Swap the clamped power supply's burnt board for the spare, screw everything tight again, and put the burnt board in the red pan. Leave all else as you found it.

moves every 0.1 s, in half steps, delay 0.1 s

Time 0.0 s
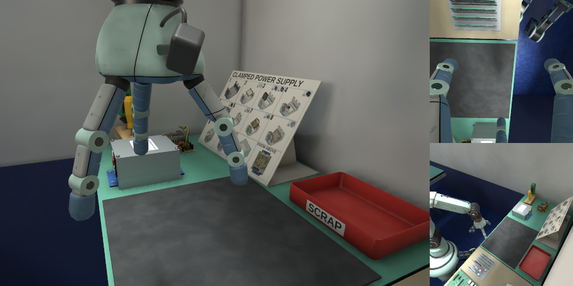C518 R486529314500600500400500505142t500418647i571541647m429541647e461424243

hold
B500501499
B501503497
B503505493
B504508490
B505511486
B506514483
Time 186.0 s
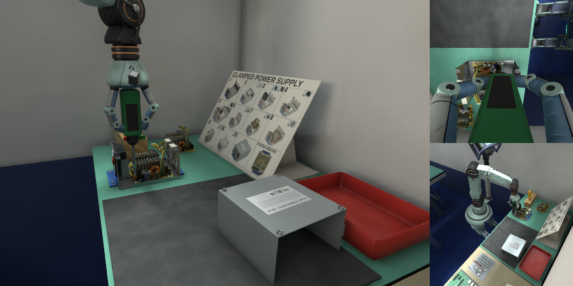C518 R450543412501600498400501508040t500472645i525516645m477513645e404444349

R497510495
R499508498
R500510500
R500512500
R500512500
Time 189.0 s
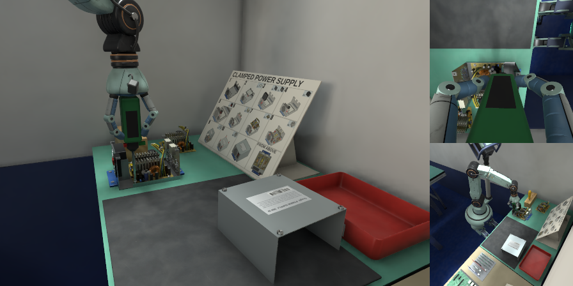C518 R450547411502600499400502508040t500472645i526516645m478513645e404444349

hold
hold
R498512500
hold
hold
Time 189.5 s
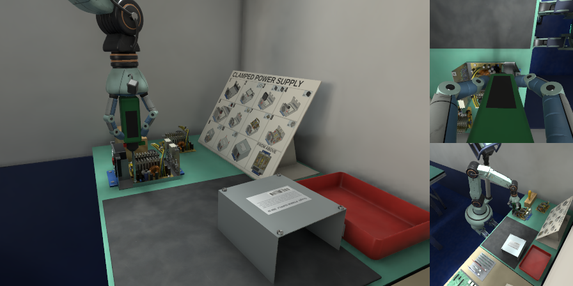C518 R450547411502600499400502508040t500472645i526516645m478513645e404444349

R500512500
R500510500
R500504500
R498498500
R498496500
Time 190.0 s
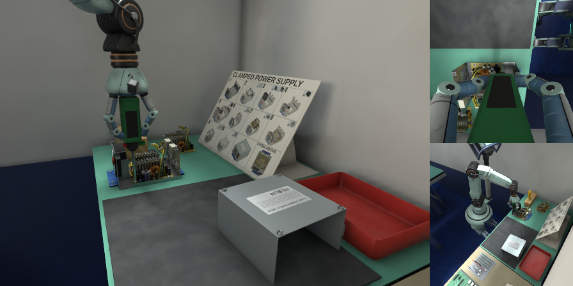C518 R450547411502600499400502508040t500472645i526516646m478513645e404444349

R500494500
R500488500
R506482501
R518478500
R534478504
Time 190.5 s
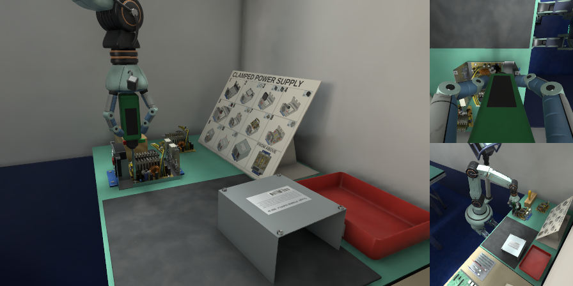C518 R450545411502600499400502508040t500472645i526516646m478513645e404444348

R551484512
R559492520
R559498528
R552502533
R539506536
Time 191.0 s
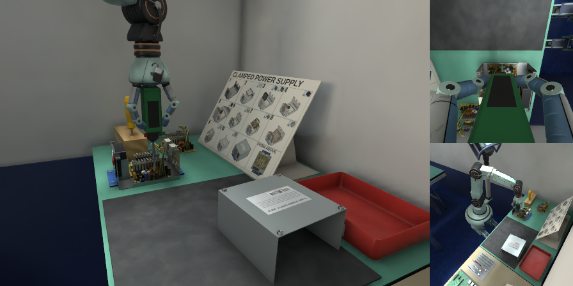C518 R464541415501600499400501508040t500472645i526516646m478513645e410446355

R524508530
R511504515
hold
hold
hold
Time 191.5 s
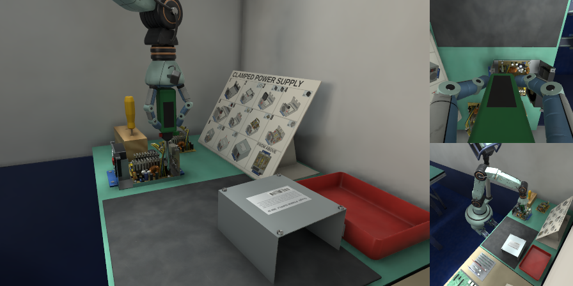C518 R470543421501600499400502508040t500472645i526516646m478513645e415449361

R500506500
R500514498498500500500
R500510498
hold
hold
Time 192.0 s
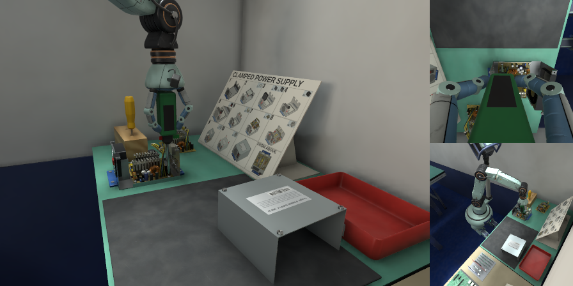C518 R470545421502600498400502508040t500472645i526516646m478513645e416449362

R500502498
R500506498
R500508500
R500510500
R498512500
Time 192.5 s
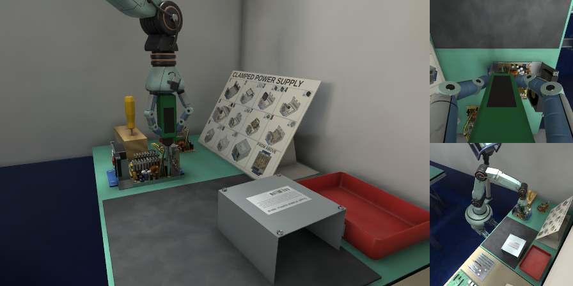C518 R470547421502600498400502508040t500472645i526516646m478513645e416450362

R500510500
R500512500
R500514500
hold
hold
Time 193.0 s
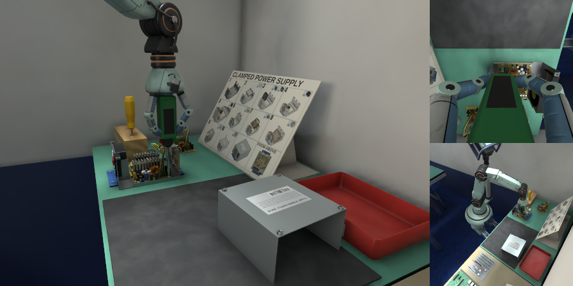C518 R470547421502600498400502508040t500472645i526516646m478513645e416450362

hold
hold
hold
hold
hold
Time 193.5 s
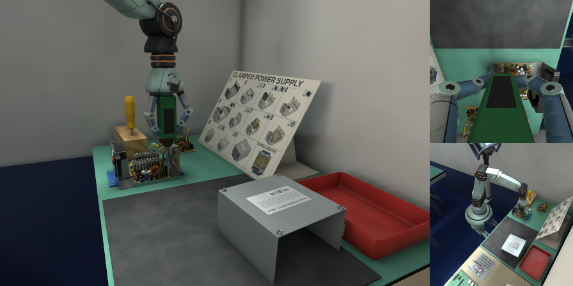C518 R470547421502600498400502508040t500472645i526516646m478513645e416450362

R500516500
hold
hold
hold
hold
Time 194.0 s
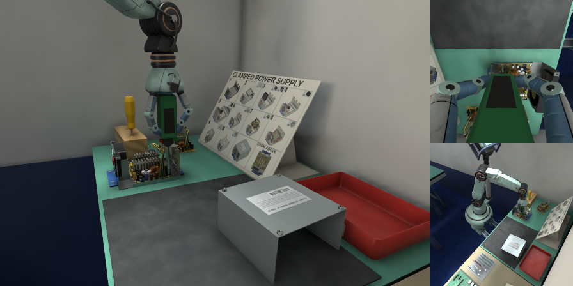C518 R470547421502600498400502508040t500472645i526516645m478513645e416450362

hold
hold
hold
hold
hold
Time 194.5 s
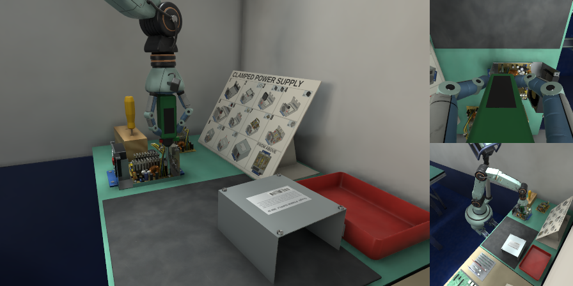C518 R470547421502600498400502508040t500472645i526516645m478513644e416450362

R500516500
hold
R500514502
hold
hold
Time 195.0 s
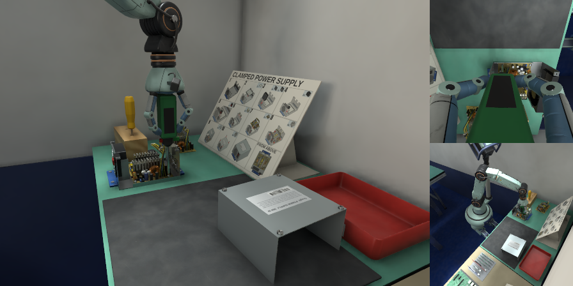C518 R470547421502600498400502508040t500472645i526516645m478512644e416450362

hold
hold
hold
hold
R500506500
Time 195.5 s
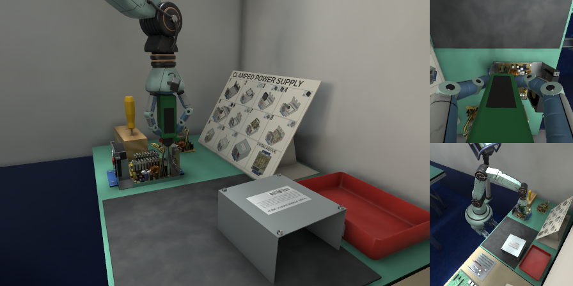C518 R470547421502600498400502508040t500472645i526516645m478512644e417450362

R500500500
R500496500
R500494500
R500486500
R500474500
